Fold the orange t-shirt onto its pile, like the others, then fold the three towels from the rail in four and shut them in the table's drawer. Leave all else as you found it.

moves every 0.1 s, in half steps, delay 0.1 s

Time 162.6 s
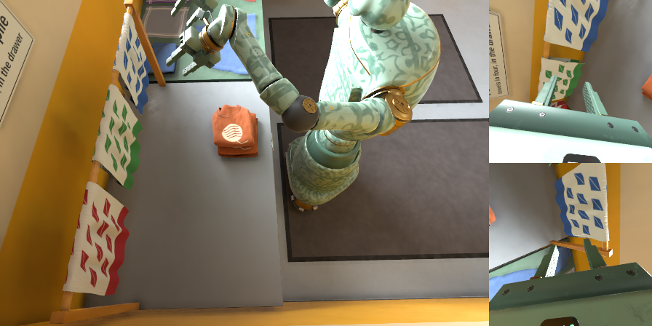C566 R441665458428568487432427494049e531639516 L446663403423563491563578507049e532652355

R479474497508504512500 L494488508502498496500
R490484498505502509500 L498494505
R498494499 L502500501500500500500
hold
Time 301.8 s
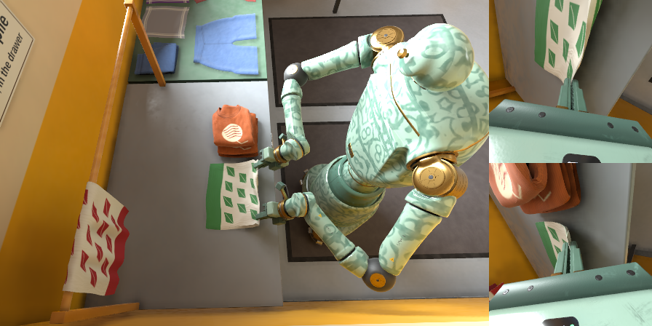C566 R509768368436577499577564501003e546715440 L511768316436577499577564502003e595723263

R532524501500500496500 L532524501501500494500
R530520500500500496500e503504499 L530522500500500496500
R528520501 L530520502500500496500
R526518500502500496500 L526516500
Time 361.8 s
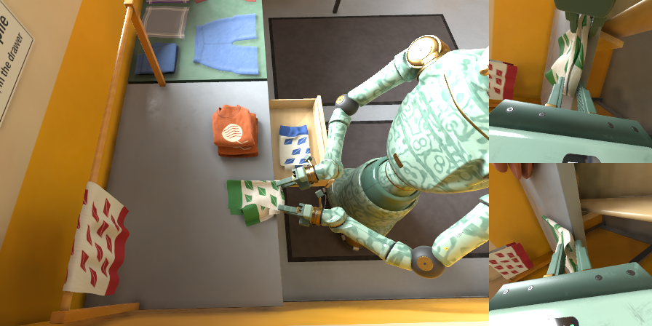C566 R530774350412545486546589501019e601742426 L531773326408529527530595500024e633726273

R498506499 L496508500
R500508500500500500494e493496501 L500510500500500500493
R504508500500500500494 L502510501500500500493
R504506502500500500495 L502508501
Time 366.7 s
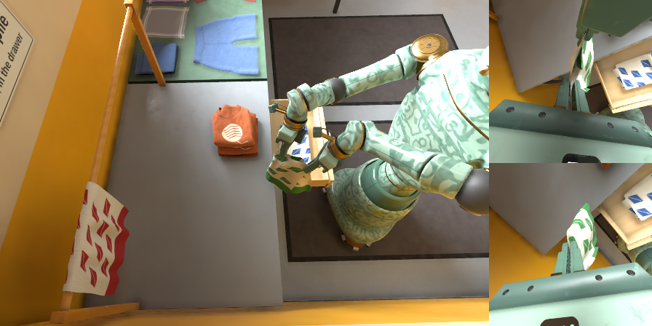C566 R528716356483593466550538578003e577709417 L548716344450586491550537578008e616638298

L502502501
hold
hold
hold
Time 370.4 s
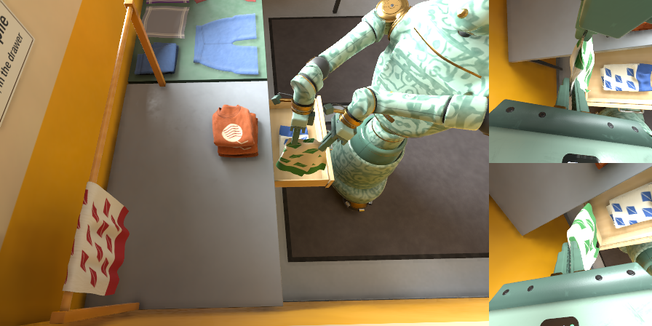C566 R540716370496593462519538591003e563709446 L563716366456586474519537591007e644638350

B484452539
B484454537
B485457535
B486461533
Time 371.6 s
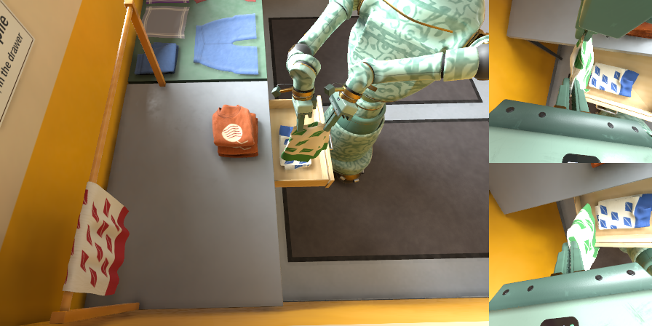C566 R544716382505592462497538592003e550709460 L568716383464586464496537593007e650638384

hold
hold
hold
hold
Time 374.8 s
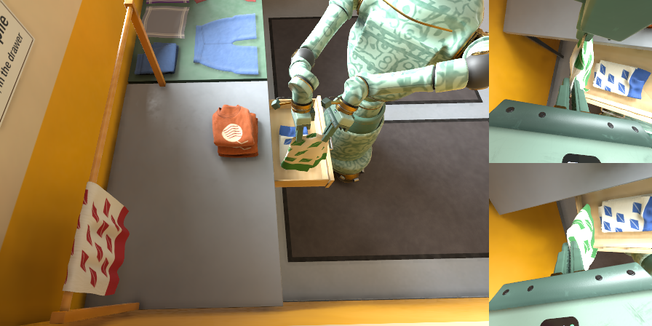C566 R545729376505592462497539592003e555716459 L569729377466587463497538592007e647646381

R502544495496500500500 L501544494e494536484
R502548496 L502546496496500500500e492534488
R500548500496502500500 L503548499e495536487
R500552504496502500500e501520507 L502552505496502500500e491544490
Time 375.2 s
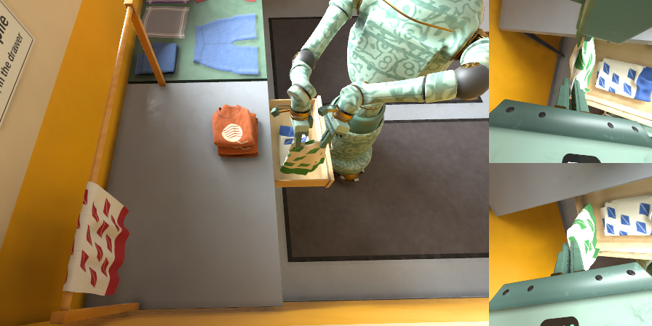C566 R545738375505591460497541591003e556721462 L569738376467586461497541591007e645655378

R499554508494500499500e507534523 L499554506494500499500e486540496
R499550513492500499500 L499550513494500499500
R500548520491500500500 L500546520494500499500e482530507
R499538528493500501500 L501536529491500500500e485534504
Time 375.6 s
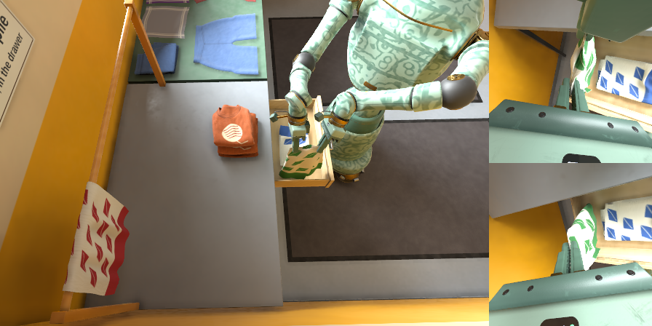C566 R545750378505589454498546589003e558729468 L568750378467584457498545589007e641664379

R499532537494500499500 L501532538491500500500
R499528548492500499500 L498528549493500501500
R497526556492500499500 L498526558493500501500
R498528558494500499500 L500528561494500499500e474524526
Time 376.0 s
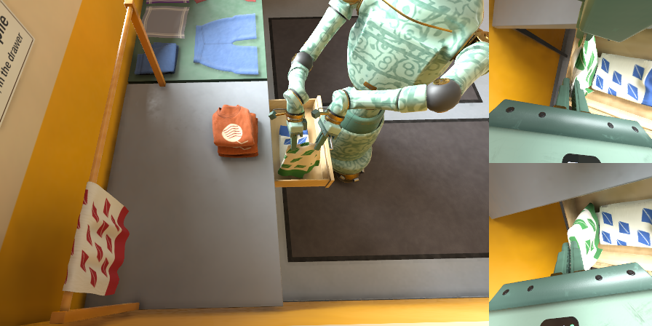C566 R545756386505586450498550586003e558738480 L568756387467582453498549587007e635669383

R498532554496500500500 L500532555494500499500e478538521
R499538552497498501500 L499536552496500500500e481550518
R499540552496498500500 L499538552496500500500e487560514
R497540551 L499540552e488568517
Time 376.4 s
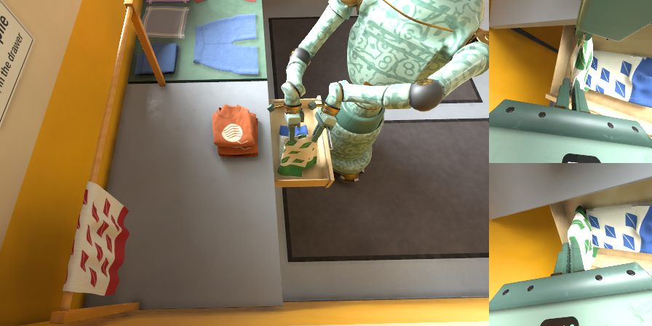C566 R545763398505585447498553585003e559744494 L568762398467580449498553585007e631681387

R497542551498500499500 L499542552498500499500e492568518
R498542549 L500542550498500499500e492562523
R499540548 L500540550e496560524
R499540548502500501500 L498538549e498556525
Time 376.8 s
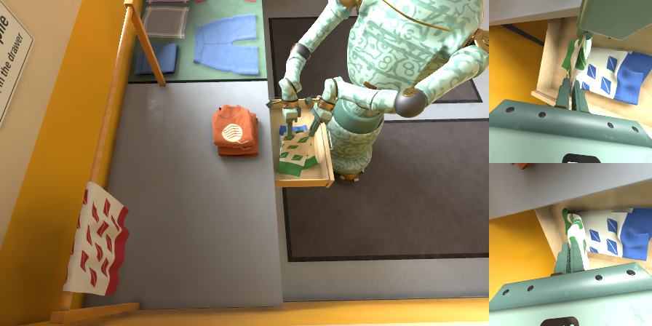C566 R544771409505584446498554584003e561747506 L568771409468579448498554584007e629696393

R499540548 L499540548502502501500e502556525
R498540545504500502500 L500540546504502502500e502546525
R499538541504502500500 L499538541505500502500e503542523
R498536539506500501500 L500534539506500501500e506542522
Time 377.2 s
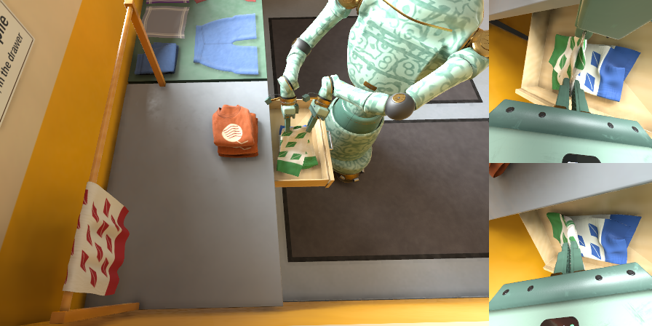C566 R544780420505585448498552585003e564749516 L567780420467580450498552585007e630708399

R500534535506500501500 L500532535506500501500e505536519
R500532530506500501500 L500532530506500501500e507532518
R499530528508500501500 L500530530508500501500e511534516
R500528526509500500500 L499526528508500501500e510526513
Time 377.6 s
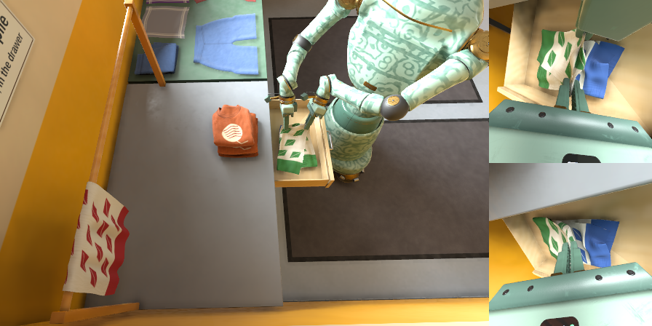C566 R544786426505587451498549587003e565749521 L567786427467582453498549587007e632716403

R500526526509500500500 L500526524509500500500
R500524524508500501500 L500522524509502500500
R499522522508500501500 L501520522508502501500
R500518520509500500500 L500518520508500501500
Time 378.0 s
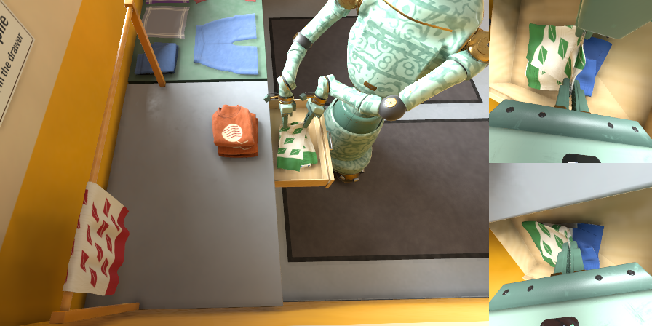C566 R544791431505590457498543590003e565749523 L567790432467585459498543590007e632719406

R499516517509500500500 L499518517509500500500
R500516515508500501500 L500516515509500500500
R501514513508500501500 L501514513508500501500
R500510509 L500508509
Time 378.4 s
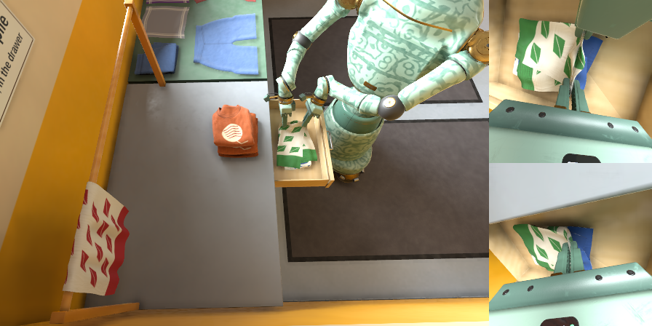C566 R544794435505593463498537593003e564748524 L567794436467587464498537593007e633721407

hold
hold
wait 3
L501502498
hold
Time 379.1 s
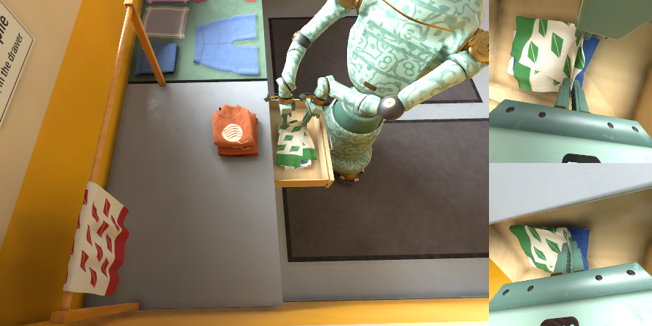C566 R544794436505593464498536593003e564748524 L567794436467588465498536593007e633721407

hold
hold
R501488494 L501490494
R500474485 L502476486
R501466478502498501500 L501466478
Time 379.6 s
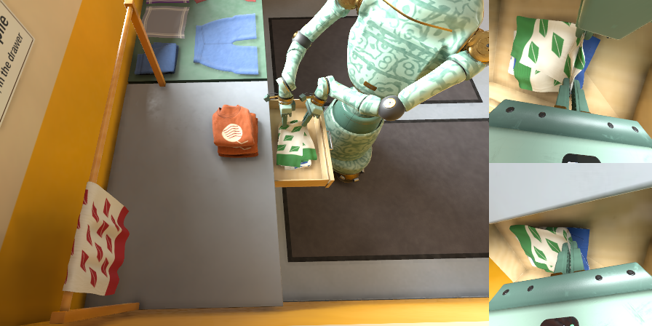C566 R544792435504593464498536593003e563748522 L567792435467588465498536593007e633720405

R501462477e488496473 L501464477
R502460475 L500460474
R501456472 L501456472
R501454468 L501454468500498500500e502464461
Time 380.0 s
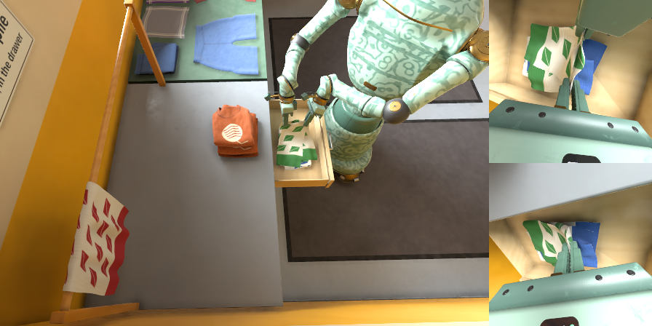C566 R544782429504593465497536593003e560747516 L567782429466588466498536593007e634715398

R503452464 L503454464
R502452460 L502452461
R502450455502500501500 L502450455503500499500
R502448451504500502500e481478435 L502448451
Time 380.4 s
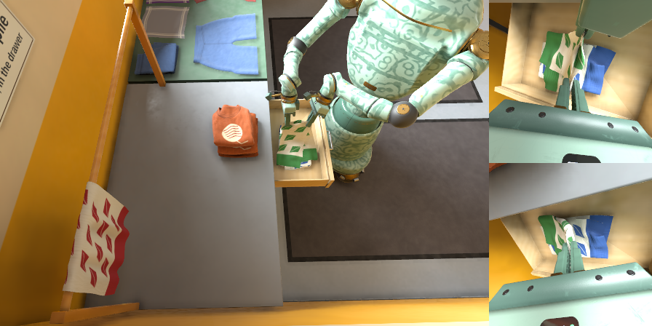C566 R544773421504593465498535593003e555744506 L568773422466588466497536593007e636708389

R503448449504500502500e482474431 L503448449504500500500
R504446447504500500500e481468428 L503446449504500500500
R504442447504500500500 L503444449504500500500
R503438449506498501500 L501440448506500501500
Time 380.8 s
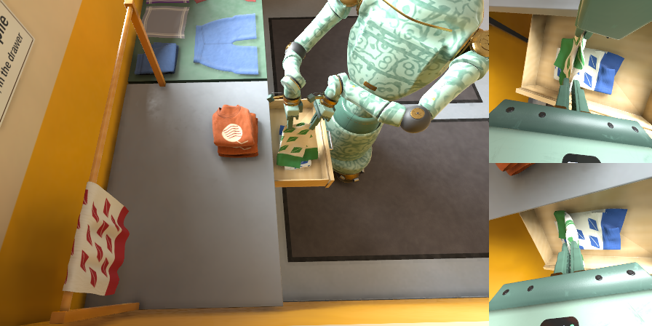C566 R544761410504595468498532595003e552737491 L568761411467589469498532595007e641701380

R502434451506500501500 L501436448506500501500
R500428450505500502500 L500432450505500502500
R500426450505500502500e485436430 L501432452507500505500
R500428454505500504500e489434434 L500434456506502507500
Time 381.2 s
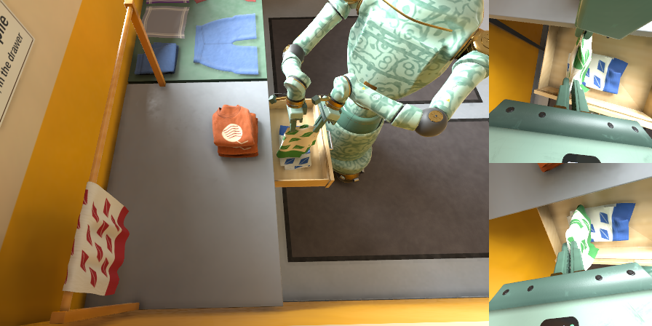C566 R544744397503596473497527596003e547725476 L568744398465590474497527596007e647693373

R500432461507502505500e490434443 L500440461505502509500
R498438469506502507500 L498450469506502511500
R500446476504500506500e487434466 L496460474506502511500
R498452480505502509500e484434476 L493468477505504513500
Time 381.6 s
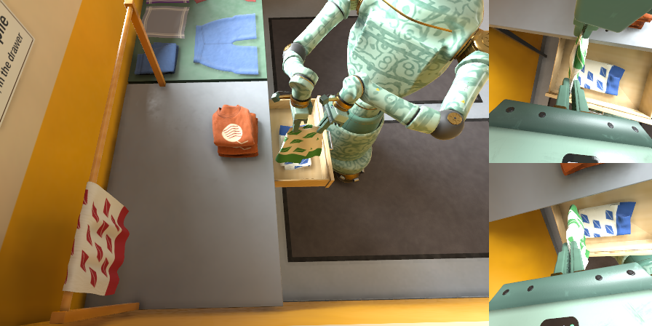C566 R544731390499597477497523597003e545712466 L568734391458588478497523597007e654689368

R495456482504504511500e492438474 L491474481504504517500
R495458482504502515500 L490482483504504521500
R496460483504502517500e499446478 L488486484505504524500
R497466486503504519500e497446481 L486492487504504526500
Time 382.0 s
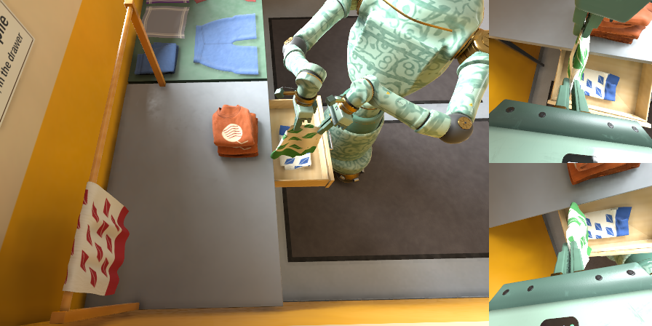C566 R543721386490598480497519598003e545700461 L565728387446582482497520598007e660692365

R494468489503504519500e501452483 L481496488502506525500
R493470490503504519500e505460483 L479500489501506527500
R495474491502504520500e502460486 L478502490503504528500
R494478493502502520500e500458489 L476504494503504528500
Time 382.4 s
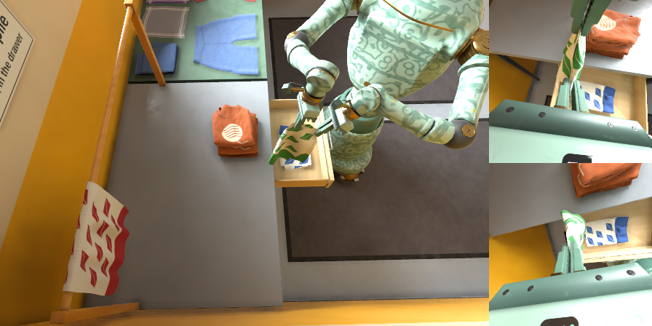C566 R542714383473595483498517599003e545692458 L560727384429569487497516599007e665699364

R493482495502502520500e502462490 L474504495501504527500
R495484498503502519500e507474490 L475506498500504526500
R495488498503502519500e508484491 L475510498500504524500
R495490498501504518500e505480493 L475510498501504522500
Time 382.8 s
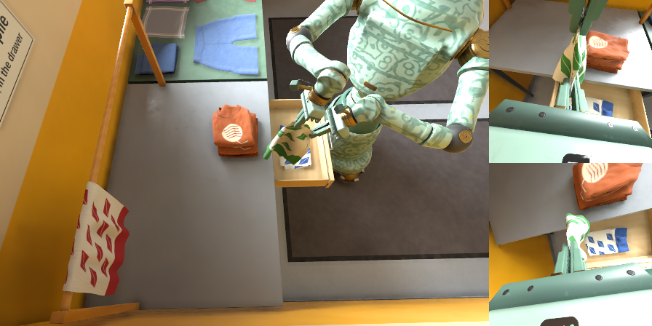C566 R540710383461591485497515599003e546687456 L555727383418556489497515599007e668707366

R496492500500504515500e502478496 L478510499503504519500
Re499480497 L487506501501502512500
R500498500501500503500
hold
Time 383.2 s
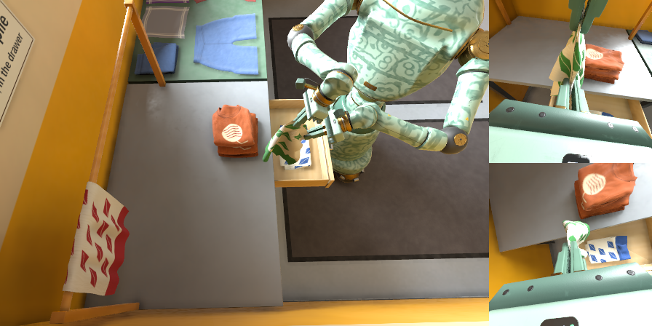C566 R539709382453587487498514599003e546685455 L551728382412546491498514599007e669711367

R502500501
hold
L501504503
hold
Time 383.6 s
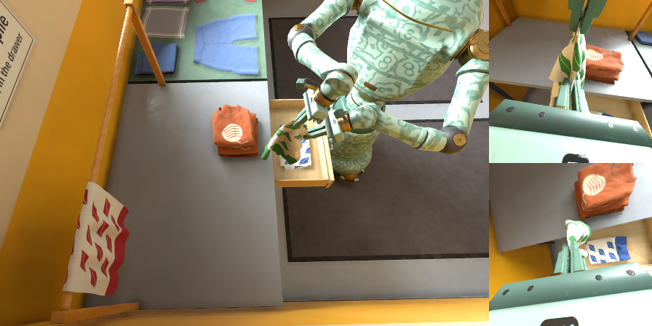C566 R540709382453587487497514599003e546685455 L551728382412546491497514599007e669711367

hold
hold
hold
hold
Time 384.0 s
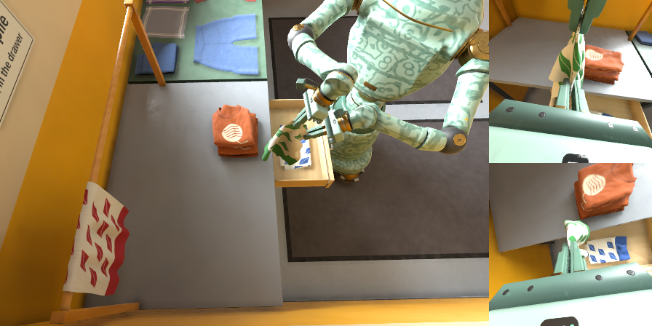C566 R539709382453587487497514599003e546685455 L551728383412546491497514599007e669711367

hold
hold
hold
hold
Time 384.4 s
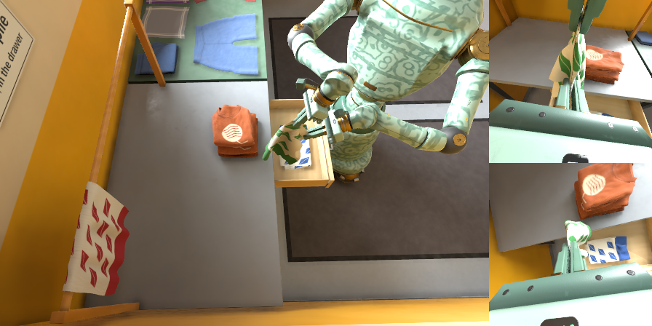C566 R539709382453587487497514599003e546685455 L551728383412546491497514599007e669711367

hold
hold
hold
hold
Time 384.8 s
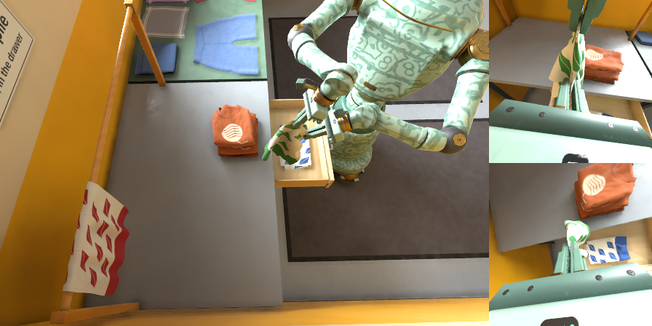C566 R539709382453587487497514599003e546685455 L551728383412546491497514599007e669711367

hold
hold
hold
hold
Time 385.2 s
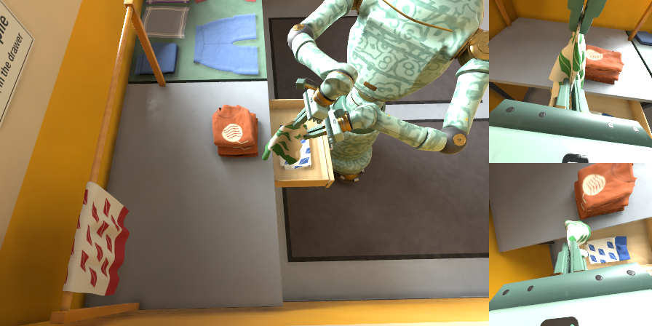C566 R539709382453587487497514599003e546685455 L551728383412546491497514599007e669711367

hold
L502504501500500500513
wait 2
L499502502
L499502502500500500520
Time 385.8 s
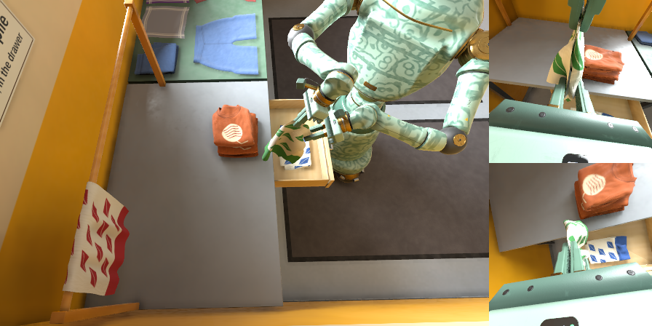C566 R540709382453587487497514599003e546684455 L552728383412546491497514599020e669711367

hold
hold
hold
hold
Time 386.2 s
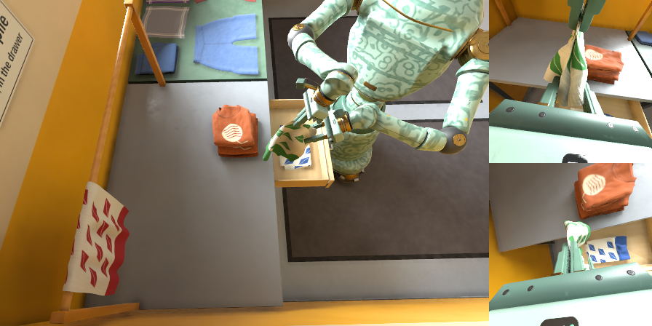C566 R540709382453587487497514599003e546684455 L551728383412546491497514599040e669712367

hold
hold
hold
hold
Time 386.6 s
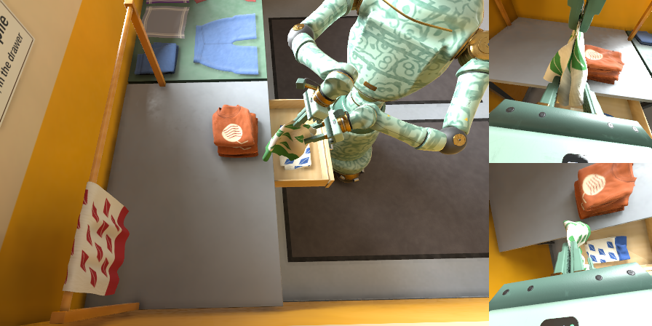C566 R540709382453587487497514599003e546684455 L551728383412546491497514599040e669711367

hold
hold
hold
hold
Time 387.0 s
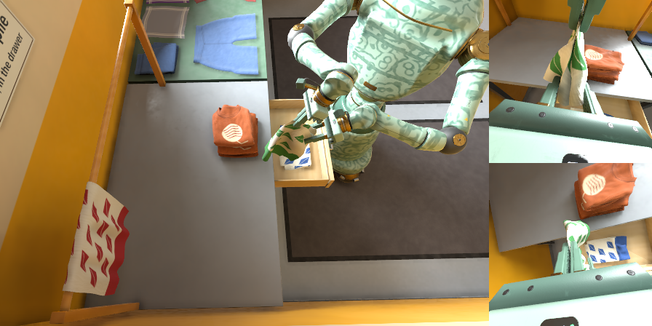C566 R540709382453587487497514599003e546684455 L551728383412546491497514599040e669711367

hold
hold
hold
hold
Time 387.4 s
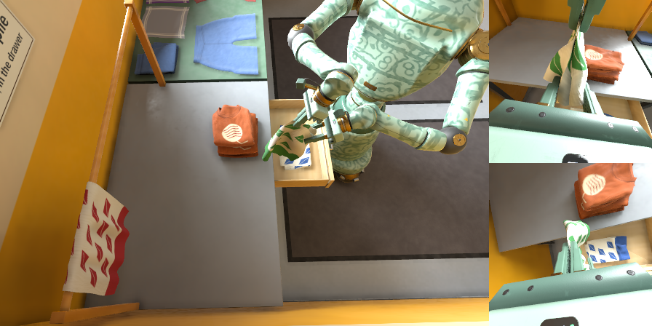C566 R540709382453587487497514599003e546684455 L551728383412546491497514599040e669711367

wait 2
L502500501499500497510
L504498500500498496500
L508494501500498491508
L511494500499498488500
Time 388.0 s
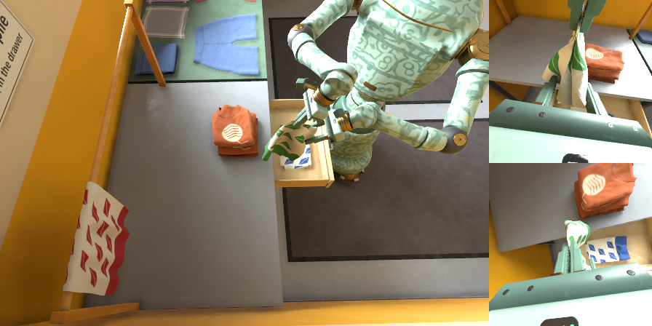C566 R540709382453587487497514599003e546684455 L552728383413549490497514599058e668710367

L513494501501498487504
L513492501502498486500
L513492501500498485500
L510492502499498487500
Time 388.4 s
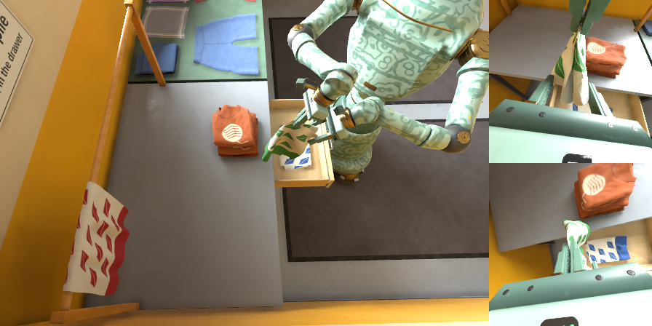C566 R540709382453587487497514599003e546684455 L555726383419558489497514599062e667704365

L508494501500500491500
L506498501500500496500
hold
hold
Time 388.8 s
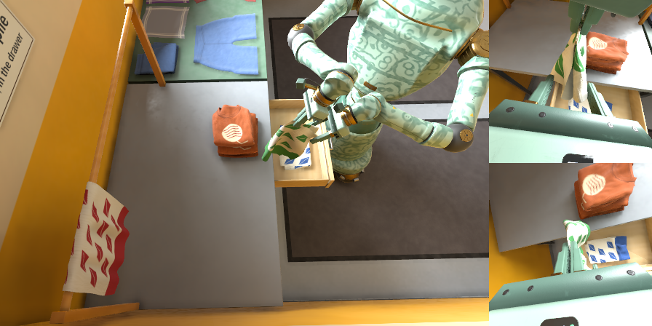C566 R540709382453587487497514599003e546684455 L556725383422561489497515599062e666702365

L499500502
hold
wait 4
L502502501502500501516
L502502501504504500500
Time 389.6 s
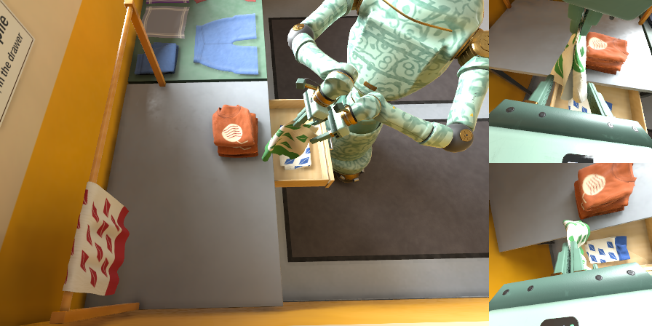C566 R540709382453587487497514599003e546684455 L556725383422561489497514599076e666702365

L500502500507510499513
L500502500512516497500
L500502500517520496500
L502502501519522497500
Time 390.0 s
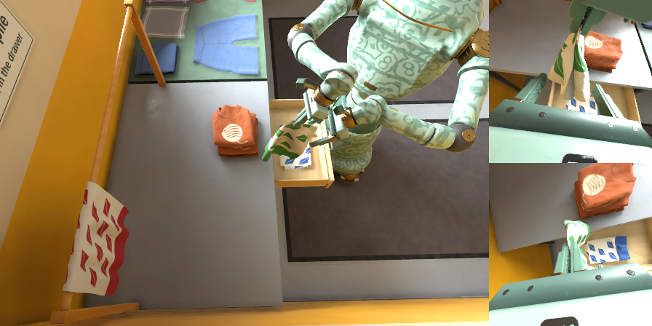C566 R540709382453587487497514599003e546684455 L556725383422563500506507600089e668701364

L502500501519524497500
L500500500519524497500
L500500500516520498500
L501502503511512500500
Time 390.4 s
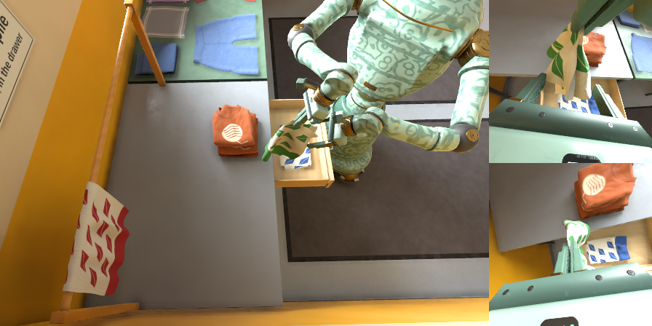C566 R540709382453587487497514599003e546684455 L556725382426563524525492597089e668700364

hold
hold
hold
hold
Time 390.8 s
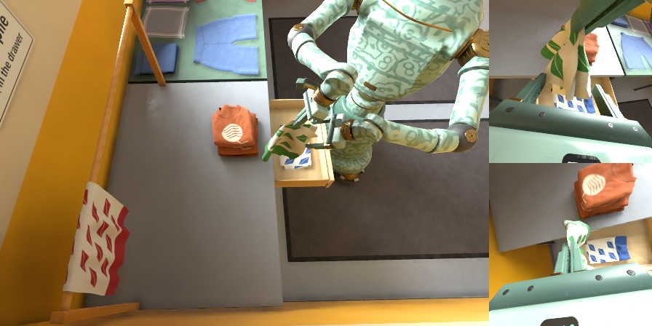C566 R539709382453587487497514599003e546684455 L556725383426562527527490596089e668701364

hold
L502498505500500500486
L503496508500500500471
L503494508
L503494508498500499487
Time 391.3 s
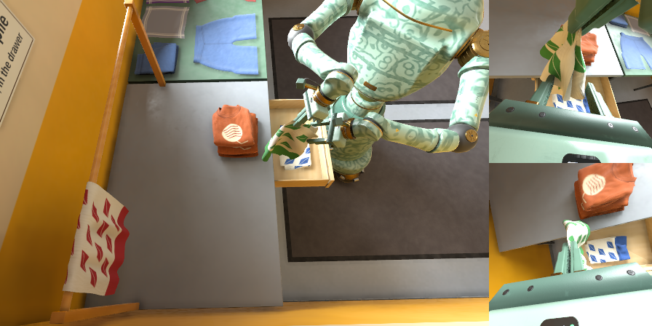C566 R540709382453587487497514599003e546684455 L556724384426562527526490596060e668700363

L506494507
L506494507500500500487
L507496505
L505496504500500500490
